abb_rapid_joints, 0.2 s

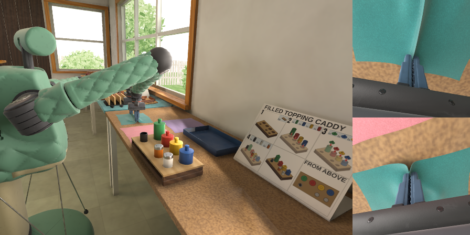R joints 115 7 -114 107 -71 65 4, 610 184 802, 0 0 -100, -100 7 0, 2. L joints 87 72 -85 123 90 -92 -43, 624 383 801, 0 0 -100, -100 7 0, 2. Torso joints 454. Base. Camera 216 -1124 1235, 46 84 -29, 89 -46 5
T_ROB_R: MoveAbsJ [115.1,7.2,-113.9,107.2,-70.8,64.6,4.4], vmax, fine, tool0;
T_ROB_R: g_MoveTo 2.1;
T_ROB_L: MoveAbsJ [87.1,71.8,-85.1,123.0,90.1,-92.3,-43.0], vmax, fine, tool0;
T_ROB_L: g_MoveTo 2.0;
Set_torso [453.9];
Set_base [0.0,0.0,0.0];

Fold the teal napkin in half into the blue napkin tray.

T_ROB_R: MoveAbsJ [116.0,7.7,-113.0,107.2,-69.7,65.6,4.0], vmax, fine, tool0;
T_ROB_R: g_MoveTo 2.7;
T_ROB_L: MoveAbsJ [89.6,71.7,-85.9,123.0,91.5,-93.2,-42.9], vmax, fine, tool0;
T_ROB_L: g_MoveTo 0.5;
